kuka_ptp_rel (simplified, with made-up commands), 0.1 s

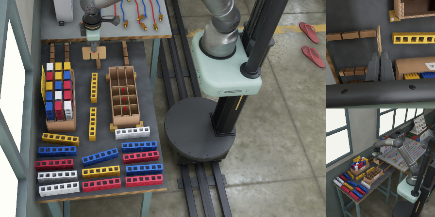R joints -29 32 -32 97 20 56 -10, 569 48 966, 1 0 -100, 0 100 0, 2. Torso joints 507. Base. Camera 560 1130 2093, -16 -56 -81, -98 15 9

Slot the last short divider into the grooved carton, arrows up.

PTP_REL {A1 -2.78, A2 -2.14, A3 -0.12, A4 2.88, A5 -1.00, A6 -1.03, A7 2.53}
GRIP(0.0)
